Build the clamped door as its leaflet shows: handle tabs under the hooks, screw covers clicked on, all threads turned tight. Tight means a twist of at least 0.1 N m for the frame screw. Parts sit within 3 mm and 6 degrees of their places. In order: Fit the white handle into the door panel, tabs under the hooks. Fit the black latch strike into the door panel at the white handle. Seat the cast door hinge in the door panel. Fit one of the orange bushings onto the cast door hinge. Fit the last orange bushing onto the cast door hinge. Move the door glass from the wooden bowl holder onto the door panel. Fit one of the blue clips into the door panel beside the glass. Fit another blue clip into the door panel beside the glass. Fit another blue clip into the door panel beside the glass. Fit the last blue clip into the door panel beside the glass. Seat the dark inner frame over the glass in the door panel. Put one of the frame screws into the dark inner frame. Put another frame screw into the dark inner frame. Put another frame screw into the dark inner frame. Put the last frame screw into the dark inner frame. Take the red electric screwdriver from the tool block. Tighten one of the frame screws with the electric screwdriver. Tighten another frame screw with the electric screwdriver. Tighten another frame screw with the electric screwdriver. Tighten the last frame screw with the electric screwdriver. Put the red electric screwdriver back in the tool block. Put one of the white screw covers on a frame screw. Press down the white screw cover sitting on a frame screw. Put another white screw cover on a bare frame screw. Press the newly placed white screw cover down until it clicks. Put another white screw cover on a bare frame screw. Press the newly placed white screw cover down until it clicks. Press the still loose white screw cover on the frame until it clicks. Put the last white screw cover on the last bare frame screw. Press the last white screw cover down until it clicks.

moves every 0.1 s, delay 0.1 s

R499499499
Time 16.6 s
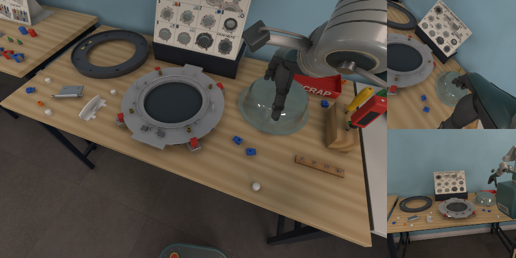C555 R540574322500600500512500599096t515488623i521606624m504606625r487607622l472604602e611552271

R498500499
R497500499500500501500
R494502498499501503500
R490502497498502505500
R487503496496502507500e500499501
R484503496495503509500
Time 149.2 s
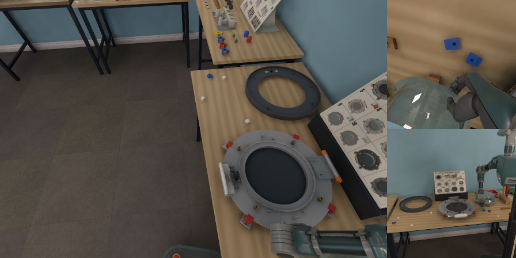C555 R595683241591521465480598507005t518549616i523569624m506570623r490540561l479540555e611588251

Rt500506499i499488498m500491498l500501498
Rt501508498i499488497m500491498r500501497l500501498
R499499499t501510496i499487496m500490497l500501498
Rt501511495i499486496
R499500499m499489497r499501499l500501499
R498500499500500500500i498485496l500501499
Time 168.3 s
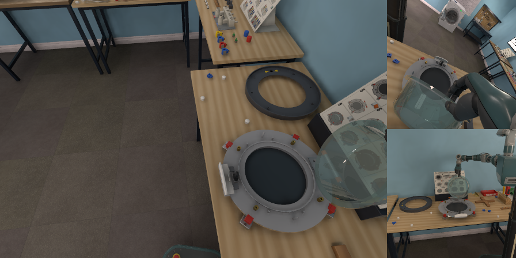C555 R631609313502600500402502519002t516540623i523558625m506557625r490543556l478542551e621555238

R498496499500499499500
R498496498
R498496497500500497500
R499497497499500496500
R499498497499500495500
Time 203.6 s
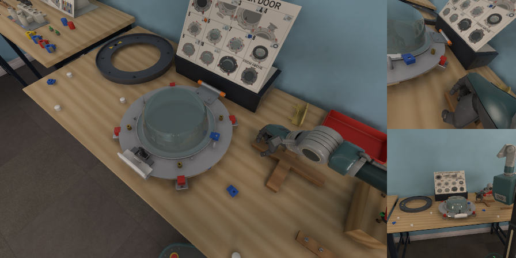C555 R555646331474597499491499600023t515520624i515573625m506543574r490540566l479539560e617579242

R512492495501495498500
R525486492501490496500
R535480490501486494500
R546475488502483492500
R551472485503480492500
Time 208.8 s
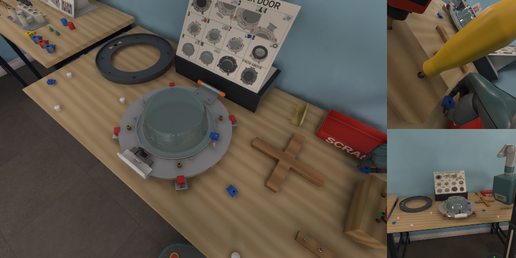C555 R640648313506597524408497538009t515528624i515562625m507544564r490541557l478541552e621567233

R497437501500501500500
R495439505r500502499l500501499
R490450515499502501500
R484463527499504501500
R473479539500507500500
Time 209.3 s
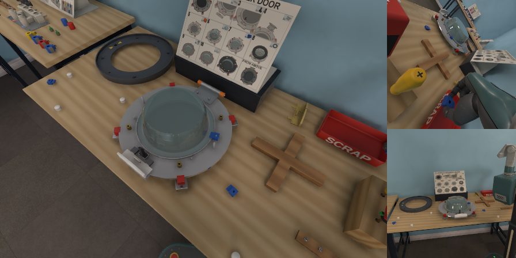C555 R638619317507597524408497540010t515528624i515562625m507545563r490543556l478542551e623558227

R463490543500509500500e499505520
R452497535500510500500e499502511
R445499521501510499500
R441503502501510499500
R442506489501509500500
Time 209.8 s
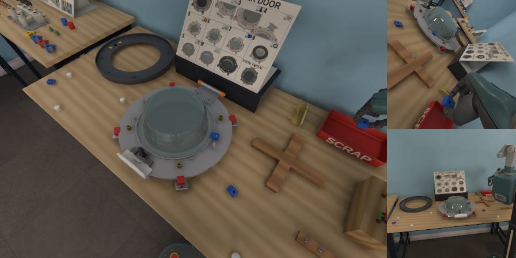C555 R618613334510597522415497553010t515528624i515562625m507545563r490543556l478542551e622559232

R451516483500507500500
R463529484500505500500
R478546489500503500500
R489557494
R496560497
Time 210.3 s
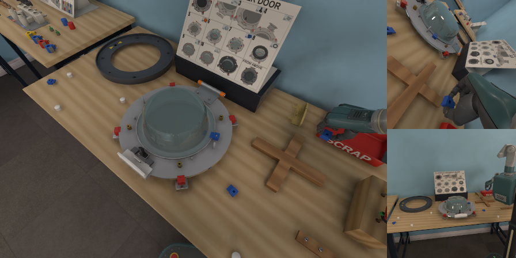C555 R596624328513597521422497562010t515528624i515562625m507545563r490543556l478542551e623558227

R498554499
R499540499
R499526499
R499512499
hold
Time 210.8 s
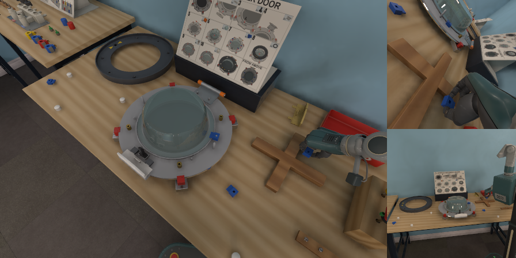C555 R595649328513597521422497563010t515528624i515562625m507545563r490543556l478542551e622566232

hold
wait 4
R498498500
hold
hold
hold
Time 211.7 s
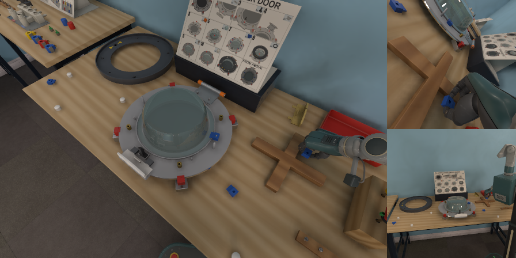C555 R595650328513597521422497563010t515528624i515562625m507545563r490543556l478542551e622566232

R499498499
R499493499e500493501
R499487499e500486501
R498481499e500480501
R498476499e500478500
R499470500e500476498
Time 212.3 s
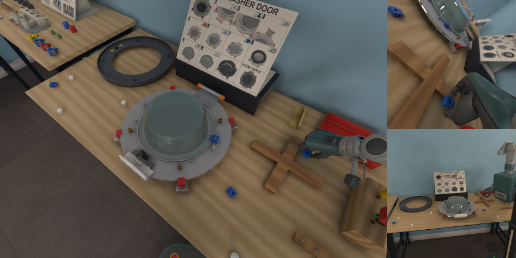C555 R595650328513597521422497563010t515528624i515562625m507545563r490543556l478542551e622567232

R499472499e500476499
R498474499e500476500
R498477499e500477500
R499477499e500478500
R499478499e500479500
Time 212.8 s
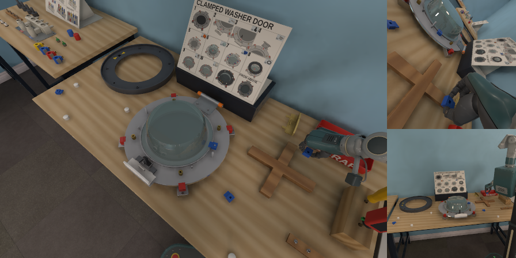C555 R595649328513597521422497563010t515528624i515562625m507545563r490543556l478542551e622566232

R498477499e500479500
R498478499e500480500
R498479499e500480500
R499480499e500481501
R499481499e500482501
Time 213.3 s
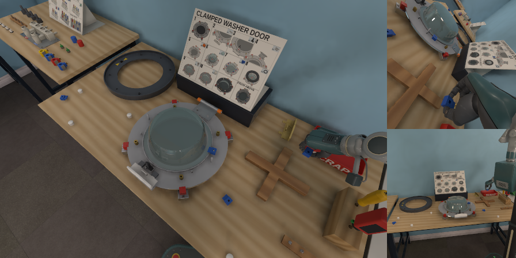C555 R595648328513597521422497563010t515528624i515562625m507545563r490543556l478542551e622566232

R499482499e500483500
R498482500e500484500
R498483500e500485500
R498487499e499486501
R498492499e499489502
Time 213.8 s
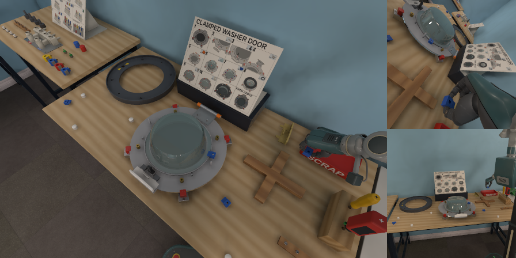C555 R595648328513597521422497563010t515528624i515562625m507545563r490543556l478542551e622566232

hold
hold
R499499499
hold
hold
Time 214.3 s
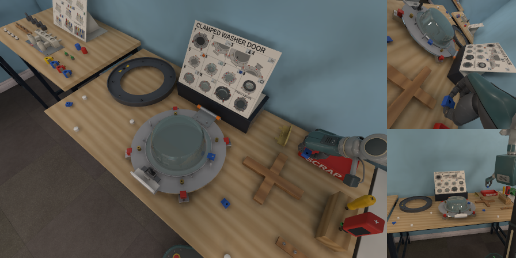C555 R595650328513597521422497563010t515528624i515562625m507545563r490543556l478542551e622566232

B499503499
B498510496
B496520491
B494531487
B492542483
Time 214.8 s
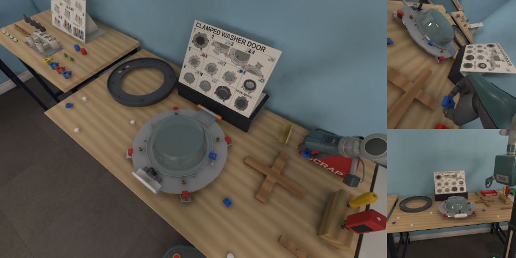C555 R594650328513597521422497563010t515528624i515562625m507545563r490543556l478542551e621566233

B490550480
B489557477
Rt503518495i503484495 B488562475
B487566473
B487568471
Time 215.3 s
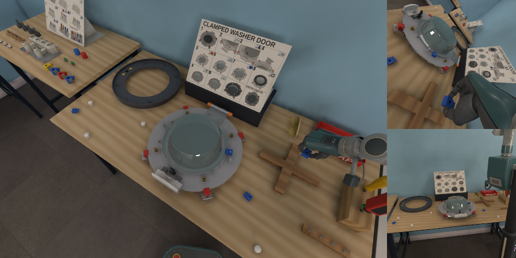C555 R595650328513597521422497563010t516528624i516562625m507545563r490543556l478542551e625566234

B487569471
B488568472
B488565473
B488561475
B489555477
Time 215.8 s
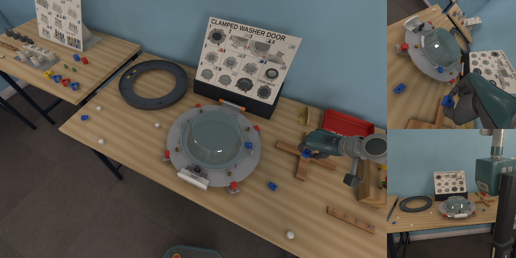C555 R596650328513597521422497563009t516529624i516562626m507545563r490543556l478542551e625566234

B491548480
B492540483
B494531487
B496521492
B498510496
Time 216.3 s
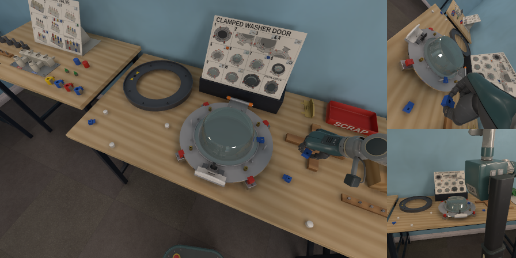C555 R596650328513597521422497563009t516529624i516562626m507545563r490543556l478542551e624566233

hold
hold
hold
hold
hold
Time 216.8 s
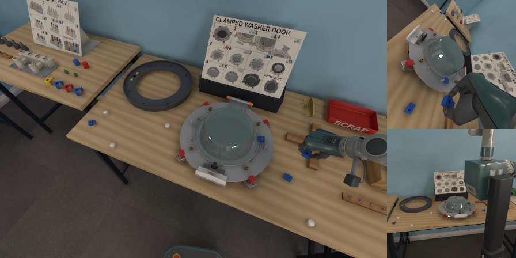C555 R595650328513597521422497563009t516529624i516562626m507545563r490543556l478542551e621566232

hold
hold
hold
R492499501500501500500
R483499504500503500500
